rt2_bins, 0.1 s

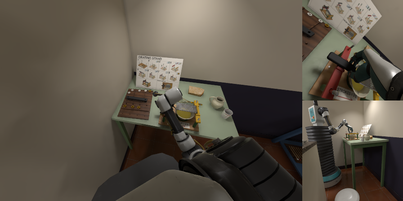R 405 -359 992, -5 -6 -100, 75 -66 0, 20, tips 14 30 124, 25 65 124, 6 64 126, -10 43 56, -22 42 51. Base. Head -26 49. Camera 59 -36 1548, 60 -29 -75, -43 -90 0

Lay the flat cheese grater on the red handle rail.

0 129 128 128 128 128 128 242 128 128 128 128 128 128 128 128 128 128 128 128 128 128 128 128 128 128 128 128
